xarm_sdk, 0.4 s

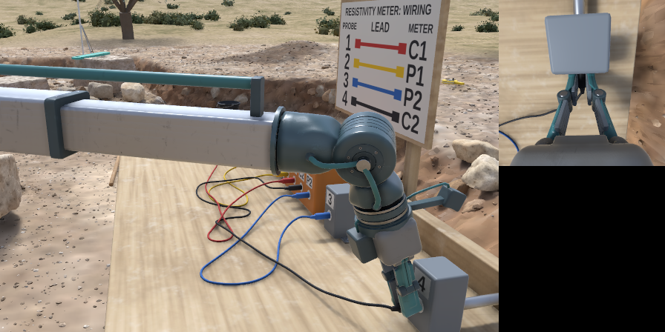R 988 -469 53, 34 0 -94, -1 -100 0, 12. Base. Camera 655 -941 411, 23 92 -30, 97 -24 0
arm.set_servo_cartesian([988.3, -468.5, 52.8, -179.9, -19.7, -0.7])
arm.set_gripper_position(103)
base.move(0.0, 0.0, 0.0)

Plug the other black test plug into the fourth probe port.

arm.set_servo_cartesian([991.4, -468.4, 53.2, -179.8, -20.5, -0.7])
arm.set_gripper_position(0)
base.move(0.2, 0.0, 0.0)
